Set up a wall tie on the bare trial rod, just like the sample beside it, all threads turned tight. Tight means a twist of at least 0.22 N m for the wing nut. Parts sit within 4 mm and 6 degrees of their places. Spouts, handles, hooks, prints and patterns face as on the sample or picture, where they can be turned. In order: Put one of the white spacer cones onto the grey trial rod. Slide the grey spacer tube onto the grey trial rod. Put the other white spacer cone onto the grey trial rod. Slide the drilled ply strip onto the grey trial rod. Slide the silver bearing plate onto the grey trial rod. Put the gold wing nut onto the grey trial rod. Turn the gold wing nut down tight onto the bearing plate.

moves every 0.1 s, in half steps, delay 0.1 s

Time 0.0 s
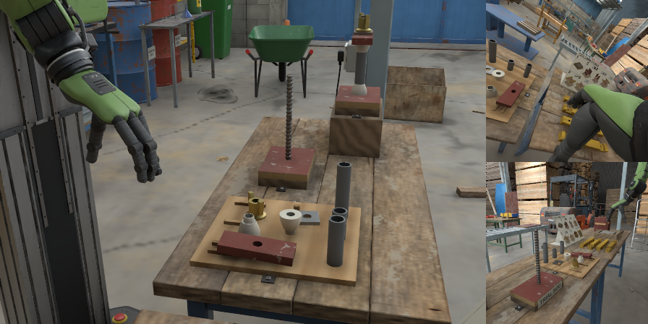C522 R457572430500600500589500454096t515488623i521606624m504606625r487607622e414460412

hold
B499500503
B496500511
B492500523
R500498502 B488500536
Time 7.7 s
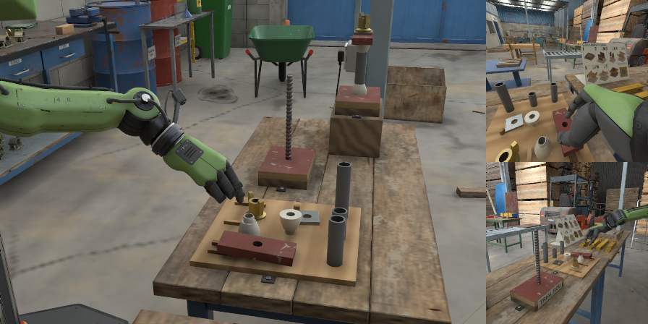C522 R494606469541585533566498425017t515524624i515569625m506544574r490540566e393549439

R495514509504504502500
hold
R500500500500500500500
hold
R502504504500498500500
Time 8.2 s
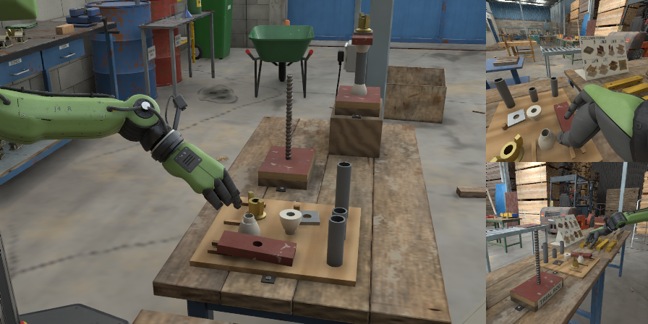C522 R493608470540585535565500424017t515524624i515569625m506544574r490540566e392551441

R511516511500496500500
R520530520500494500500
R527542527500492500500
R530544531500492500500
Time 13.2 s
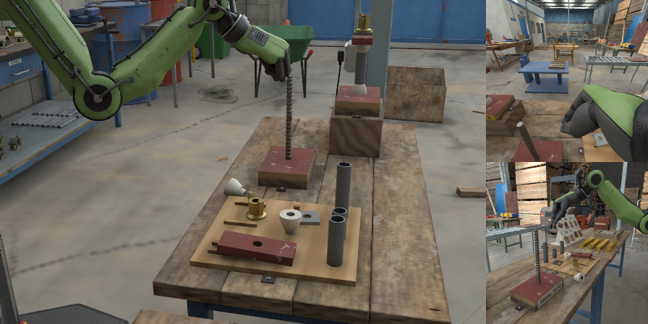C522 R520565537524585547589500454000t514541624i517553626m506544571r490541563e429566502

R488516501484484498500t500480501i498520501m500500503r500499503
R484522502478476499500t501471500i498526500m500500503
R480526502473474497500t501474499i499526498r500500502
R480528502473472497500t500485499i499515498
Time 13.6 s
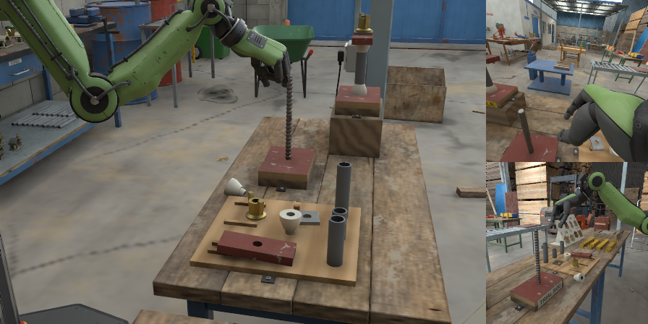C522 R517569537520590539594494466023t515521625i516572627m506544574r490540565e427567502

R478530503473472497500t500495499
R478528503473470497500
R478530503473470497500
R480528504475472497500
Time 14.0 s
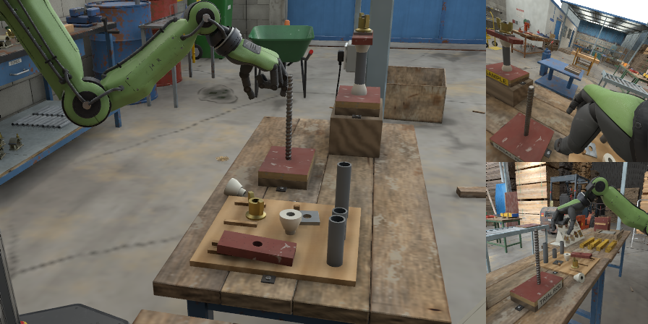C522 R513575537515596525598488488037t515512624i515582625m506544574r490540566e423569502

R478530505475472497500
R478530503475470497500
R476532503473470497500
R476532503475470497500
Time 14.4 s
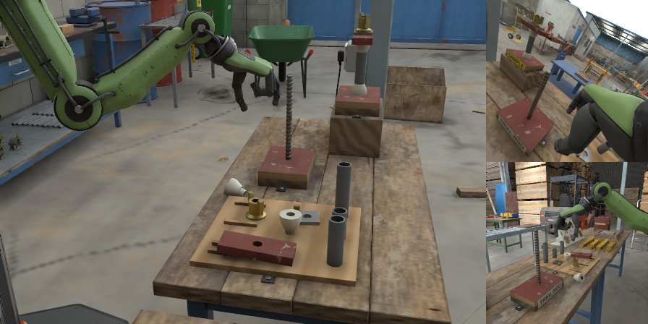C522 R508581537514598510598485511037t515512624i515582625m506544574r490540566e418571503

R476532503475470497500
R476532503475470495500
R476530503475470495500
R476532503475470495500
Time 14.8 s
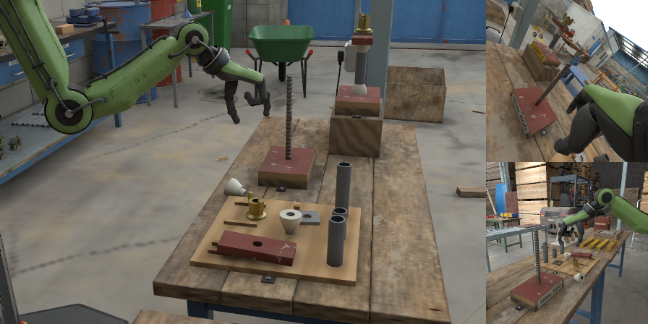C522 R503588536516599496593486534037t515512624i515582625m506544574r490540566e413573504

R476532503477470495500
R474534503477470495500
R474532503477470495500
R474532503475470495500
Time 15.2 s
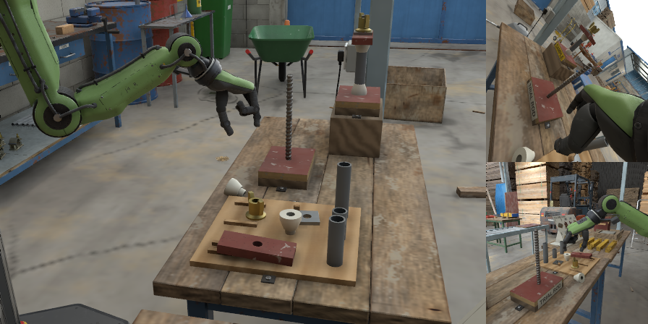C522 R499594536522596484583490555037t515512624i515582625m506544574r490540566e406575504

R474534503475470495500
R474534501477470495500
R474534501477470493500
R474534501477470493500
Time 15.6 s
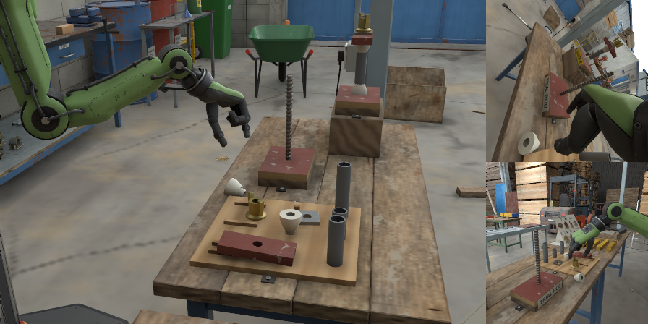C522 R493601536532591472567499574037t515512624i515582625m506544574r490540566e398576505

R474536501477470493500
R474534501477470493500
R474532501477470493500
R478528501481474494500
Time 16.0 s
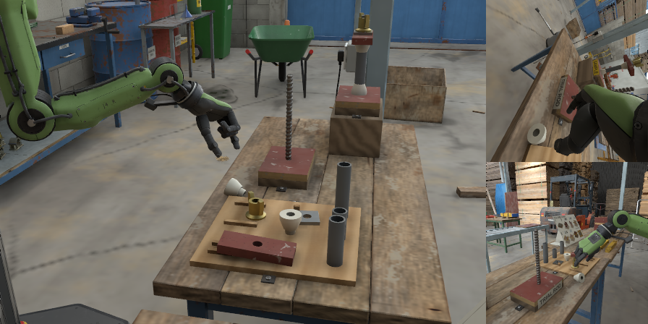C522 R489608536542584467552508585037t515512624i515582625m506544574r490540566e393577506

R484522500485482496500
R490512499492490497500
hold
hold
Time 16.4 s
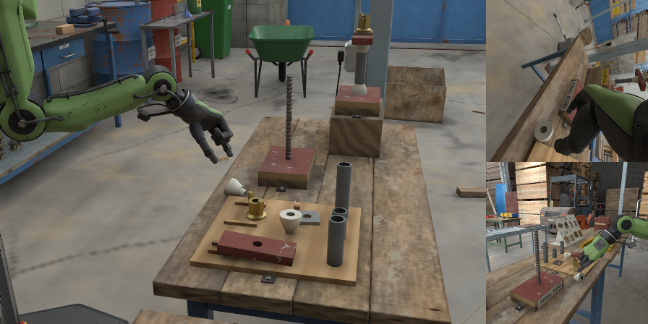C522 R486611536549580465542514590037t515512624i515582625m506544574r490540566e388577506

R502502500
R504516496500502502500
R505532491500504502500
R507546489500504500500
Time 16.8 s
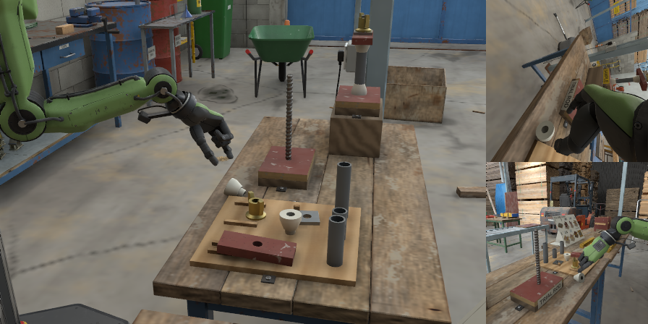C522 R487614535547580464543514589037t515512624i515582625m506544574r490540566e388577505

R509550489500504500500
R509546489500504500500
R509536489
R509528491500504500500
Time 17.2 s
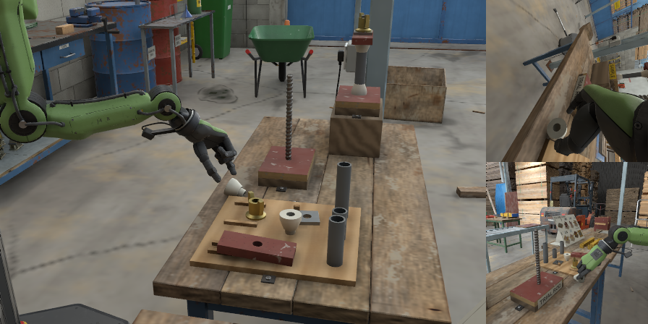C522 R488623533547580463546514588037t515512624i515582625m506544574r490540566e389577504

R509522493
R509518493
R509516493500502498500
hold
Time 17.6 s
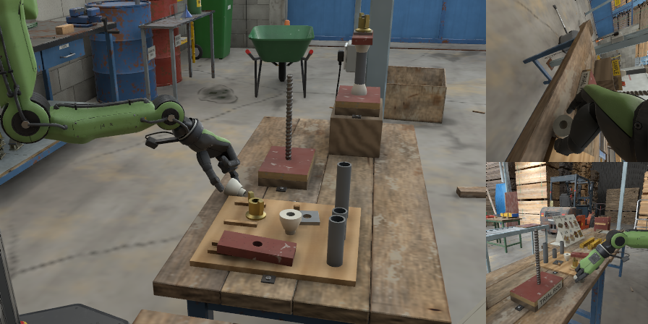C522 R491628531546580462547514587037t515512624i515582625m506544574r490540566e391577502

hold
R500500500
hold
Rt500505500i500496500
Rt500506500i500495500
Ri500495500
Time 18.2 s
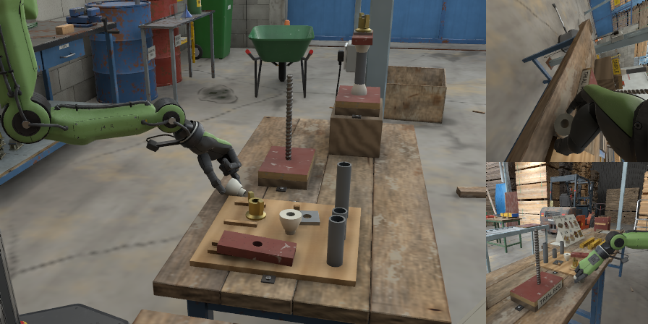C522 R491628531546580462548514587036t515512624i515582625m506544574r490540566e392577502

Rt500504500i500495500
Rt500503500i500495500
Rt500503500i500495500
Rt500499500i500499500
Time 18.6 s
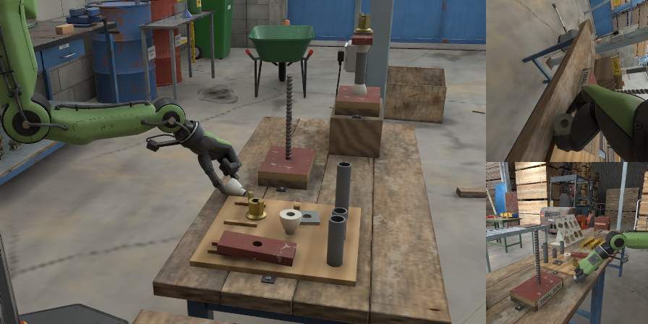C522 R491628531546580462548514587027t515518624i515576625m506544574r490540566e392577502

Rt500506500i501493499m500500499r500500499
Rt501514498i502485497m500500497r500500497
Rt501521496i502480495
Rm500500497r500500497
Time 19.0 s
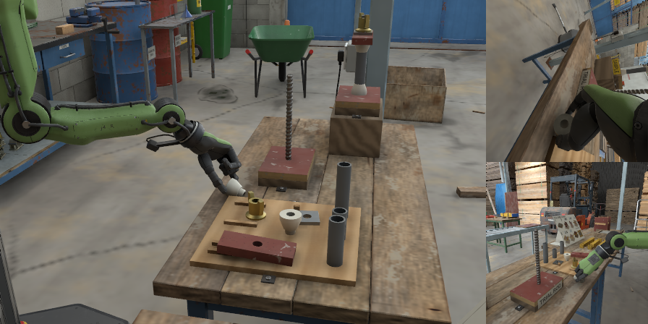C522 R491628531546580462548514587025t515519624i515573625m506544573r490540565e392577502

Rt502521495i502480495m500500497r500500497
Rm500500497
Rm500500497r500500497
Rm500500497r500501497
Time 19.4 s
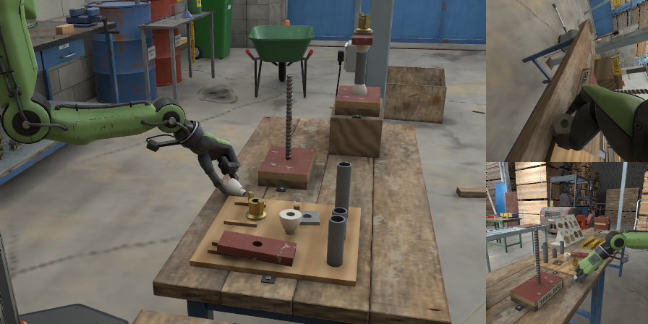C522 R491628531546580462548514587023t515520624i515573625m506544569r490540561e392577502

R500498500500502502500t502518496i503481496m500500497
R502498504505508507500t501516497i502483497m500500497r500501498
R507498505509514511500t501514497i502485497m500500497r500501498
R509498507512520517500t501513498i502486497
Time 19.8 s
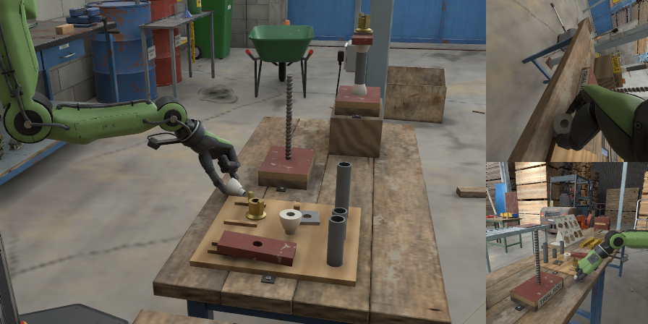C522 R491628531542582462550514585024t515520624i515573626m506544565r490541558e392577502

R511496509512522519500t501512498i502487497m500501498r500501499
R511496509514524518500t500511498r500501499
R509498507514526516500i501489498
R509498505514528515500
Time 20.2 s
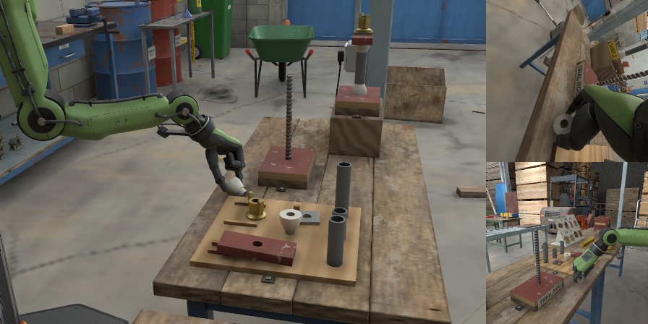C522 R492628532526590465562513578025t515519624i515573625m506545563r490543556e398576504

R509498505514528515500t501511498
R509498505514528513500
R509498505516528512500
R511498505515528510500
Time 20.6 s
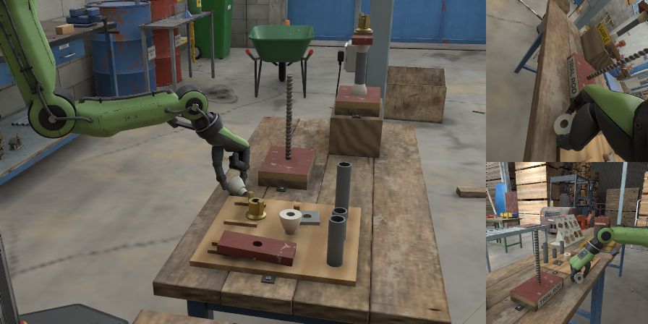C522 R494627534509595471576512564025t514519624i515573625m506545563r490543556e405575505

R511498505515530510500i501490498
R510500503515530508500
R510500503515530508500
R508500503515528506500
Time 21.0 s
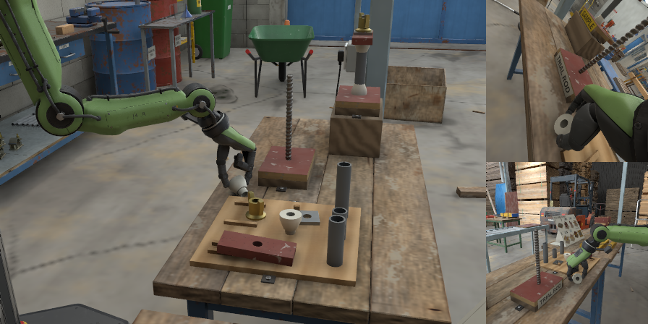C522 R495627535497598481587511547025t514520624i515573625m506545563r490543556e408574506

R510498503515528506500
R510500501515530504500
R510500499515530504500t502510498
R506500499513526505500
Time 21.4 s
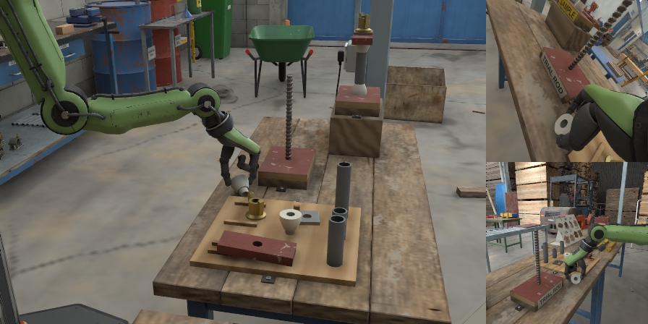C522 R497627535492599491594511532025t515520624i515573625m506545563r490543556e410574505

R506500501510520503500
hold
R502500500502504500500
R500500500
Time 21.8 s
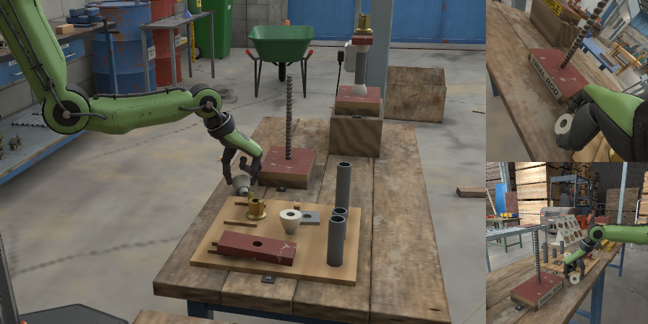C522 R498627536489599498597511521025t516520624i515573625m506545563r490543556e411573505

hold
hold
hold
hold
R498502502
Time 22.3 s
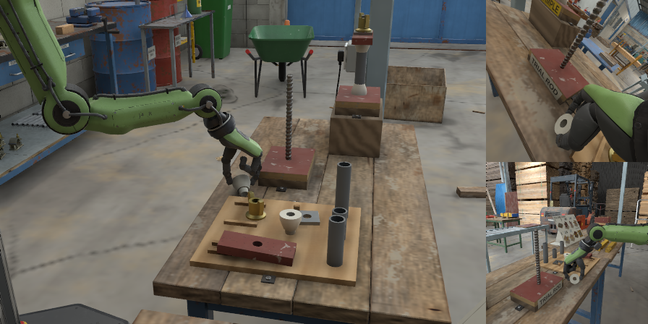C522 R498627536489599499597511521025t516520624i515573625m506545563r490543556e411573505

hold
hold
hold
R502500500504508500500
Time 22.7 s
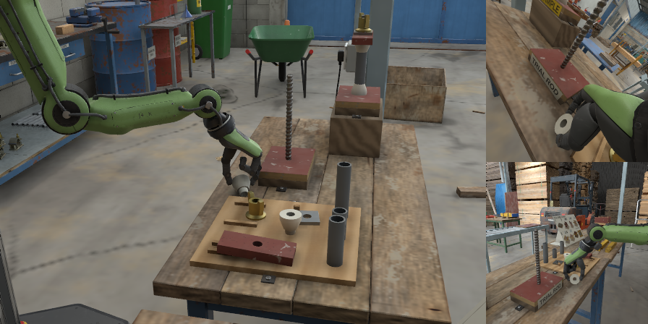C522 R498627536489599499597511521024t516520624i515573625m506545563r490543556e411573505

R504500500510518501500
R506500497514526500500
R508500497516530500500
R508500497518530500500
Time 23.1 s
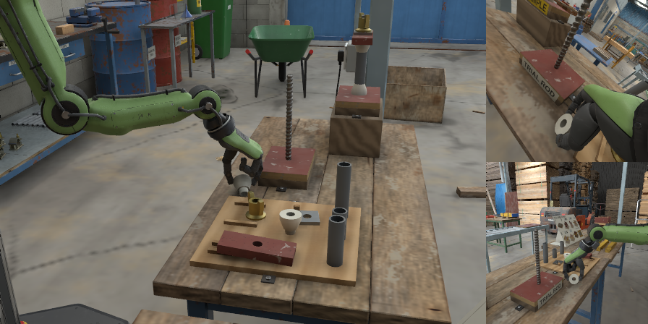C522 R499627536489599507599510509024t516520624i515573625m506545563r490543556e411573504

R508502497518530500500
R506502497518530500500
R505502495518530498500
R505500495520528496500
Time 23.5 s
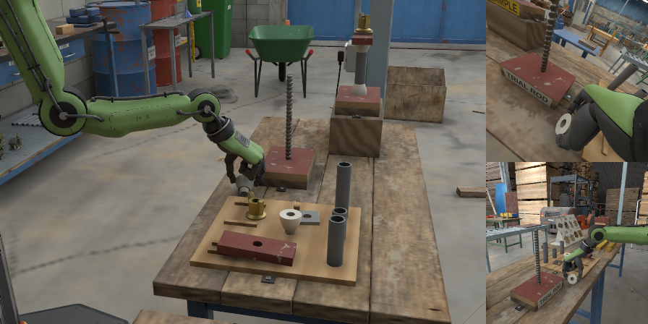C522 R500627536492597522599510489024t516520624i515573625m506545563r490543556e410574503

R505500495519528494500
R504500496521526493500
R504502496521526493500
R504502496523524491500
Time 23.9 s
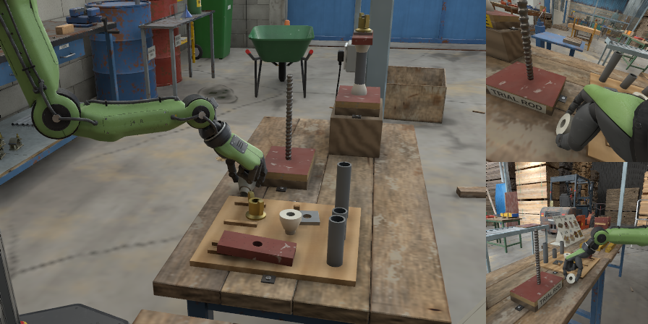C522 R502627535503593538595509469024t516520624i515573625m506545563r490543556e407574500

R503502494523524489500
R501502494525522487500
R501504494525520487500
R499504494525518487500
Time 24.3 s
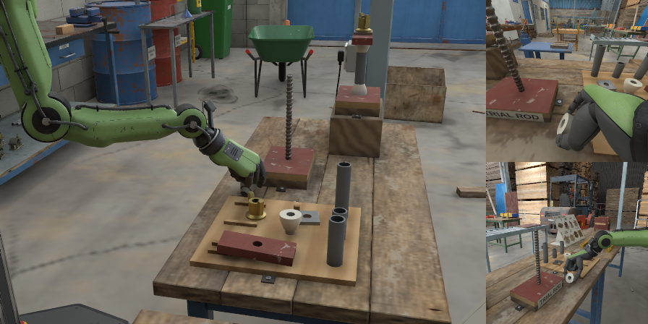C522 R503627535516585550590508457024t516520624i515573625m506545563r490543556e403575498

R499504494526518485500t499510499
R499504494526516483500
R500506496526514483500
R500504496522510485500
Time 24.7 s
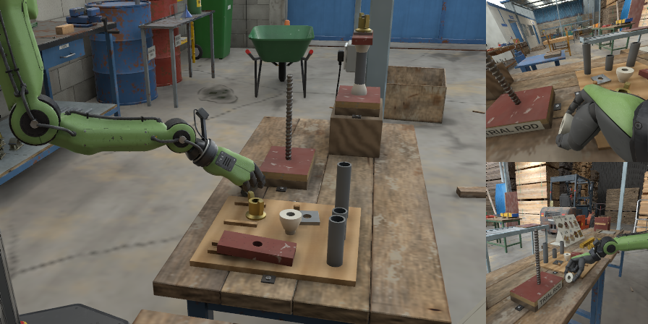C522 R503628534531573561585507449024t515520624i515573625m506545563r490543556e399576495

R500504496519508488500
R500502498511504493500
hold
hold
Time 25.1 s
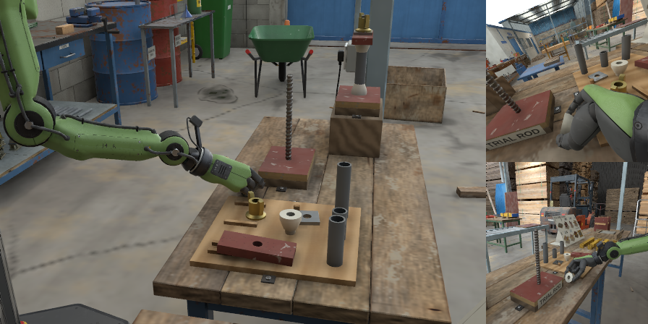C522 R503628534539563567583507445024t515520624i515573625m506545563r490543556e396576494

R502488502491496505500t501512498i501488498
R502476502481492510500t501515497i502485497
R502472504475488509500t501516497i502484497
R498480504472482505500t501517497
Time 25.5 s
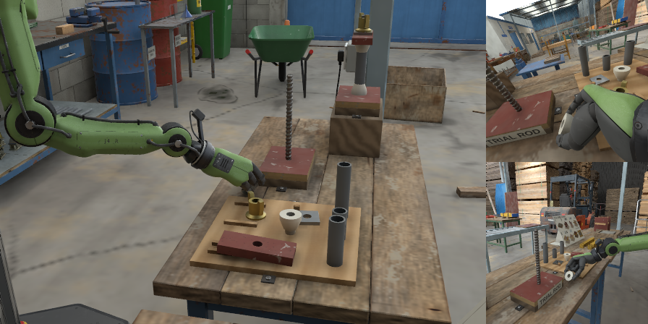C522 R503625534532571562586506449024t515520624i515572625m506545563r490543556e397576494

R497486506471478497500
R499492506471476491500
R498496504471474489500
R498496504472474487500
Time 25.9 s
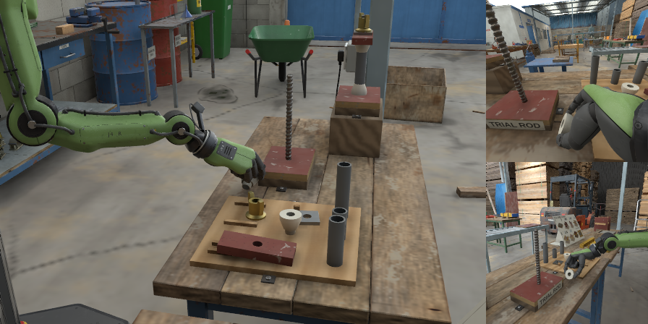C522 R503623534527581552592495461023t515521624i515573626m506545563r490543556e398576494

R497496506472476487500
R497498506472476487500
R497498506472476487500
R497498506472476487500
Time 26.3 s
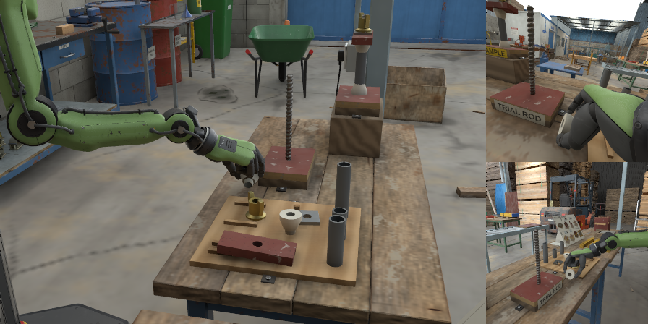C522 R502623535526589538596479483023t515521624i515573626m506545563r490543556e397576495

R497498506470476487500
R495500507470476487500
R495500507470476487500
R495500507472476485500
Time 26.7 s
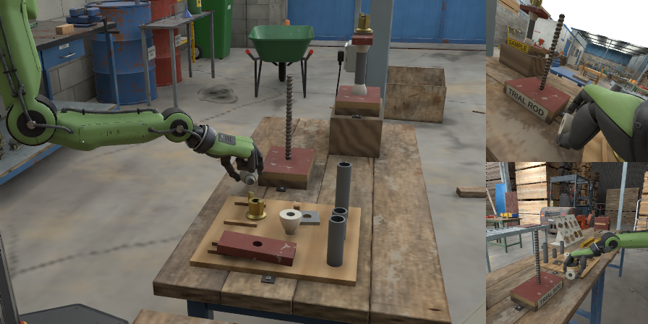C522 R502623535529592526595470502023t515521624i515573626m506545563r490543556e397576496

R495500507472476485500
R493502507470478485500
R493500509470478485500
R493500509470478485500
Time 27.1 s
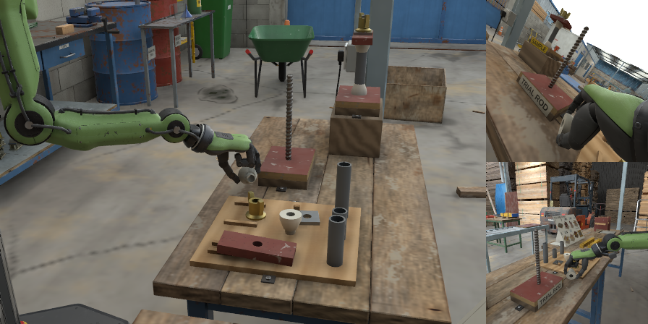C522 R501623536535593512589463525023t515521624i515573626m506545563r490543556e395576498

R493502507470478485500
R493502507470478485500
R493502507470480485500
R493502507470480483500
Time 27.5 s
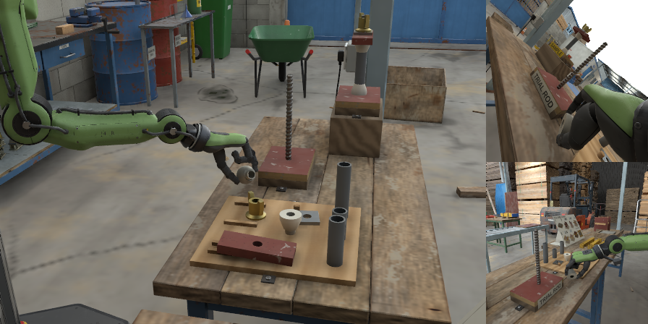C522 R500623537544590499580462546023t515521624i515573626m506545563r490543556e393577499

R493502507470480483500
R491504509470480483500
R491504509470480483500
R491504507470482483500
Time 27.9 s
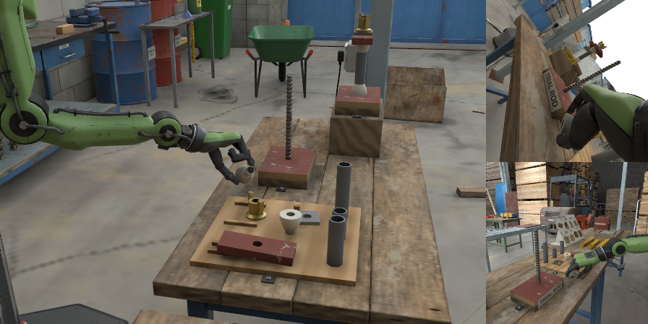C522 R499623538555582487568465565023t515521624i515573626m506545563r490543556e390577501

R493504505470482483500
R493504507468482484500
R493506507468482484500
R491506507468484484500
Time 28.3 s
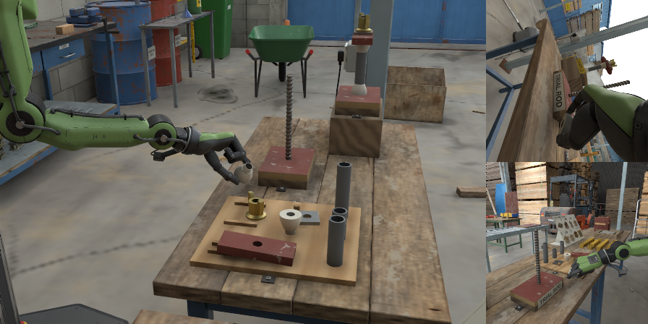C522 R498624539568570477553475581023t515521624i515573626m506545563r490543556e387577504

R493506505470484483500
R493506505468484482500
R493506505468484482500
R493508505468486484500
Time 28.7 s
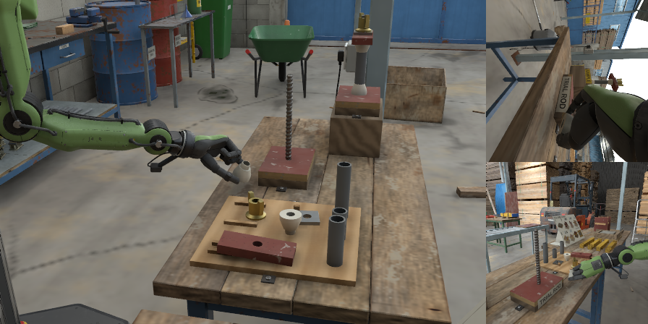C522 R497625539578556472542487590023t515521624i515573626m506545563r490543556e386577505

R492512503472488485500
R492516503478490486500t502516496i502483496
R494526503487494491500
R498532502
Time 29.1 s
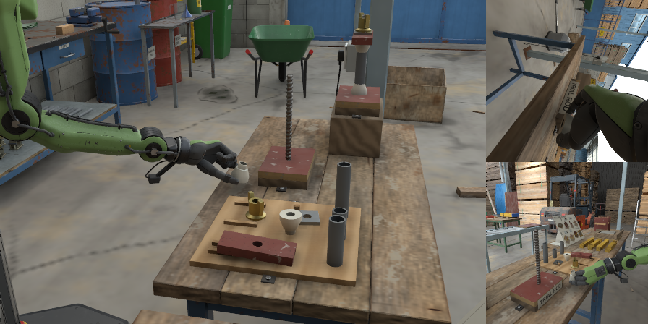C522 R495627540585543470534499594023t515521624i515573626m506545563r490543556e384577507

R500530502
R500522500
R500510500
hold
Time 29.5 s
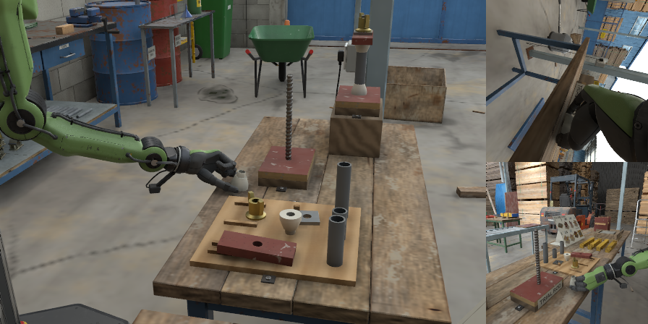C522 R495632540586542470533500594023t516520624i515573625m506545563r490543556e387577507

R500502500500500502500
hold
hold
Rt500512498i501488498
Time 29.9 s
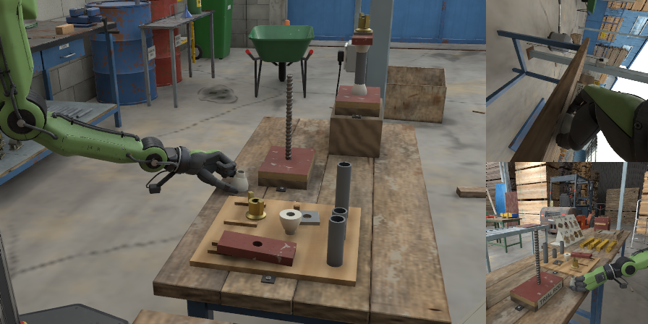C522 R495632540585542470533500594023t516520624i515573625m506545563r490543556e387577507

Rt500504499i500496499
Rt500499500i500501500
Rt500498500i500502500
Rt501497500i501503500
Rt501496500i501504500
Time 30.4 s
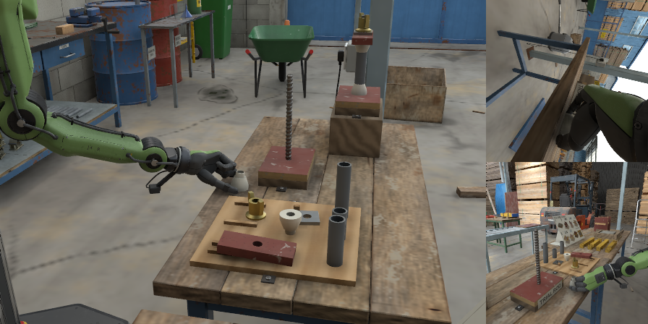C522 R495632540585542470534500594027t515519624i514575625m506545563r490543556e387577507

Rt500490500i500508500m500499505r500498504
Rt500489500i500507500m500499506r500497506
Rt500490500m500501507r500498508
Rt500496500m500500506
